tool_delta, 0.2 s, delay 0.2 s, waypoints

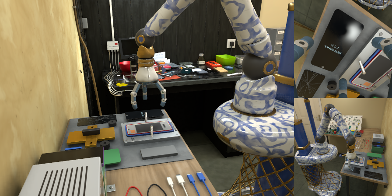R -8 347 864, 1 100 -4, 18 -4 -98, 110, tips 0 -64 147, 54 31 147, -55 31 147. Base. Camera 418, -1 36 93, 100 3 0

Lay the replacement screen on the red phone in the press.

R501499547500500501500t500500500i500501500m500500500 B500500500
